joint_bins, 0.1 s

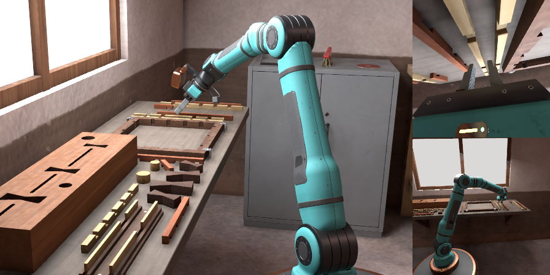R joints 67 20 92 43 53 -80, 510 -730 44, 63 -10 -77, 15 99 0, 28. Camera 369 1407 546, 2 -96 -28, -100 -2 1

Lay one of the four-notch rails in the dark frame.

128 129 129 129 127 126 66
